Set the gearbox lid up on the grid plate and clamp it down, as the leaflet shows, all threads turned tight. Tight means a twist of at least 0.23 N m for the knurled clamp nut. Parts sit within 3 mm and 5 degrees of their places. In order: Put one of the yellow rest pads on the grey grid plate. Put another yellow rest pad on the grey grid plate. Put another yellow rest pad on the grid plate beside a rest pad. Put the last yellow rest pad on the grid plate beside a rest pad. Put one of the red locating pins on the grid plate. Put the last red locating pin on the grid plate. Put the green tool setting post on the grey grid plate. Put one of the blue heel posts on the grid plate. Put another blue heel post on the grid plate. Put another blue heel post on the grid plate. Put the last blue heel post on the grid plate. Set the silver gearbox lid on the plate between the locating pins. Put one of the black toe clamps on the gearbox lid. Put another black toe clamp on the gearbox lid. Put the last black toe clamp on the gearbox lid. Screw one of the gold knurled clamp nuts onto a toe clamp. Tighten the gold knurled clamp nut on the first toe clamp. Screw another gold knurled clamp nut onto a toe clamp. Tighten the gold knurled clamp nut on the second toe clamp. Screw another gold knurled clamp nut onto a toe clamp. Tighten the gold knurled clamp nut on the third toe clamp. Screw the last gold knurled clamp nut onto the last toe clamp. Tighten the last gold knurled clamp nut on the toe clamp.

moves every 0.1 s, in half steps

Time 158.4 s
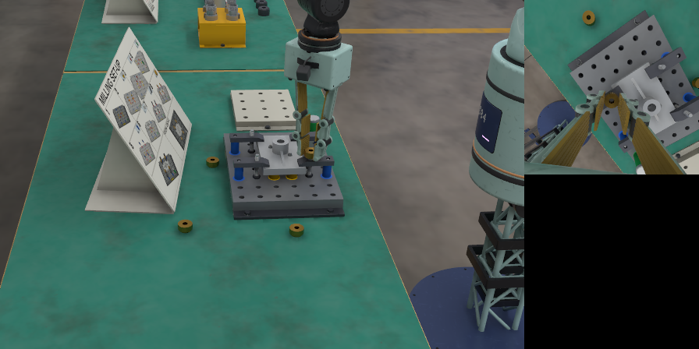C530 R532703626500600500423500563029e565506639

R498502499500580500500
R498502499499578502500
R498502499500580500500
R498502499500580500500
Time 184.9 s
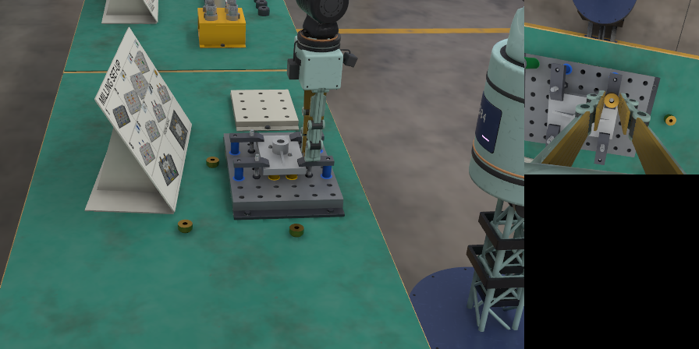C530 R531703626500600500514500401028e565506639

R500500500500542500500
R500502500500568500500
R500502500500578500500
R500502500500578500500
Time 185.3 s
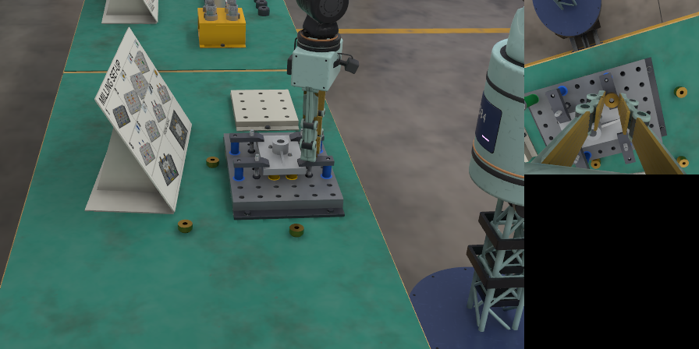C530 R531703626500600500463500407028e564506639

R500502500500578500500
R500502500500578500500
R500502500500578500500
R500502500500578500500
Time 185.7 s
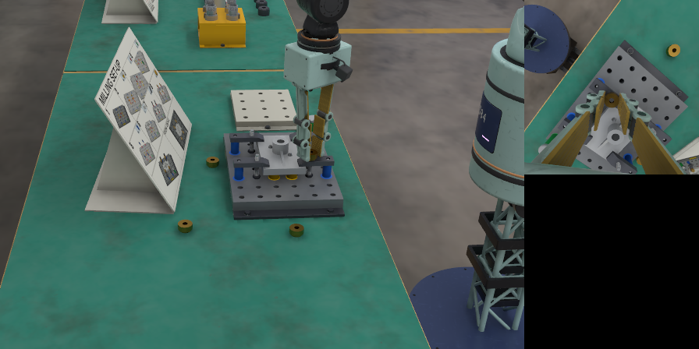C530 R532704626500600500416500445028e564506639

R498502499500580500500
R498502499500580500500
R498502499500578500500
R498502499500578500500
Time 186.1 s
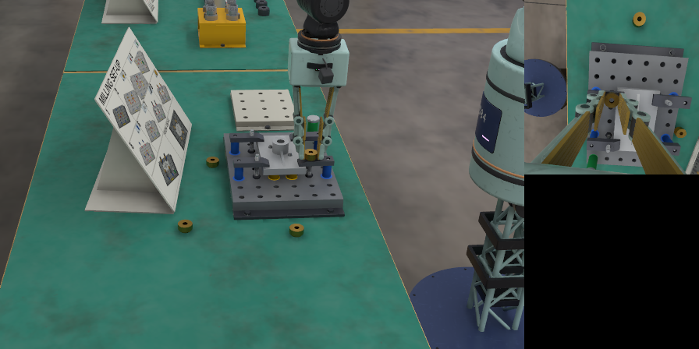C530 R532704626500600500400500504028e564506639

R498502499500578500500
R498502499500578500500
R498502499500578500500
R498502499500578500500
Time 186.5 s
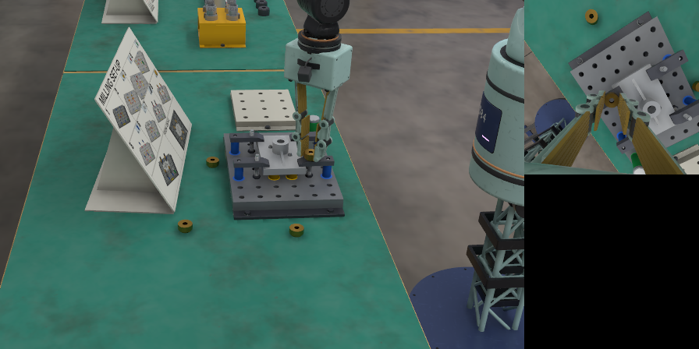C530 R532704626500600500420500560028e565506639

R498502499500580500500
R498502499500580500500
R498502499500578500500
R498502499500578500500
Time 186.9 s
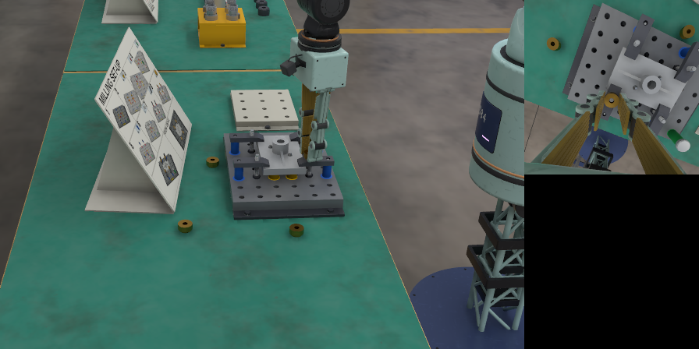C530 R532704626500600500470500595028e565506639

R498502499500578500500
R498502499500578500500
R498502499500578500500
R498502499500580500500
